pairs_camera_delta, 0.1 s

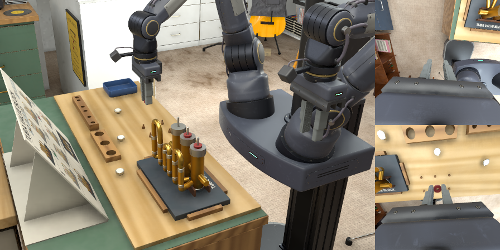R -121 -79 1351, -1 88 48, -44 -44 78, 19. L 255 12 935, 0 88 48, -44 -44 79, 29. Base. Camera 1583, 1 -88 -48

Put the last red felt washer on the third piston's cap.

R: position x=+24 y=+6 z=-51 rotation rx=-0.2 ry=+0.1 rz=-0.2 grip=-3 | L: rotation rx=+0.0 ry=-0.1 rz=+0.1
